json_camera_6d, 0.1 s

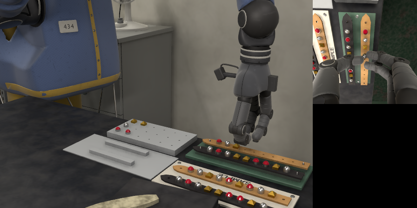R 202 79 849, 0 94 33, 58 -27 77, 2, tips 0 -14 159, 15 12 161, -15 9 159. Base. Camera 396, 0 -95 -32
{"arm": {"position": [0.202, 0.079, 0.849], "rotation": [-0.812, -0.193, 0.550, 0.583, -0.269, 0.767], "gripper": 0.002, "thumb": [0.000, -0.014, 0.159], "index": [0.015, 0.012, 0.161], "middle": [-0.015, 0.009, 0.159]}, "base": [0.000, 0.000, 0.000]}

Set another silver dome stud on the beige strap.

{"arm": {"position": [0.207, 0.082, 0.847], "rotation": [-0.807, -0.191, 0.558, 0.590, -0.262, 0.764], "gripper": 0.000, "thumb": [0.000, -0.012, 0.158], "index": [0.015, 0.009, 0.160], "middle": [-0.015, 0.009, 0.159]}, "base": [0.000, 0.000, 0.000]}
